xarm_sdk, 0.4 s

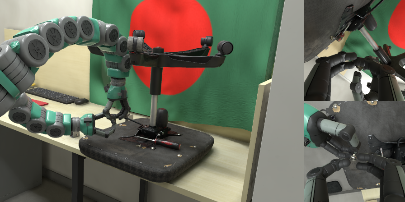R 735 -327 175, 0 0 -100, 94 -34 0, 12, tips 0 -17 128, 12 14 130, -12 11 130. L 743 -323 153, 58 -82 1, 58 42 70, 0, tips 0 7 129, 12 -3 129, -12 -6 131. Camera -406 -931 591, 90 36 -25, 39 -92 7
right.set_servo_cartesian([735.3, -326.7, 174.6, 180.0, -0.1, 70.0])
right.set_gripper_position(81)
right.move_thumb(0.0, -16.8, 128.4)
right.move_index(11.5, 14.0, 129.6)
right.move_middle(-11.5, 10.8, 129.6)
left.set_servo_cartesian([743.2, -322.6, 152.8, 89.5, 45.7, 34.9])
left.set_gripper_position(0)
left.move_thumb(0.0, 7.0, 129.5)
left.move_index(11.5, -2.7, 129.4)
left.move_middle(-11.5, -5.7, 130.6)

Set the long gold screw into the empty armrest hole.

right.set_servo_cartesian([734.9, -325.3, 172.4, 180.0, -0.1, 70.0])
right.set_gripper_position(92)
right.move_thumb(0.0, -16.1, 129.4)
right.move_index(11.5, 14.8, 130.6)
right.move_middle(-11.5, 14.2, 130.5)
left.set_servo_cartesian([743.2, -322.5, 152.7, 89.5, 45.7, 34.9])
left.move_thumb(0.0, 5.6, 129.0)
left.move_index(11.5, -2.1, 128.9)
left.move_middle(-11.5, -2.3, 128.5)
